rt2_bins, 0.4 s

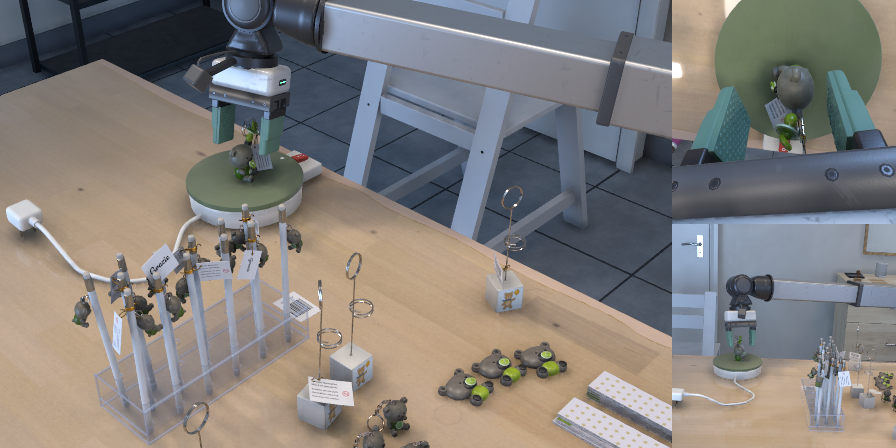R 320 1152 102, -22 12 -97, 47 88 0, 62. Camera -882 1019 748, 84 1 -55, 0 -100 -2

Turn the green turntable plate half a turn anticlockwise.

0 101 146 123 92 62 133 86
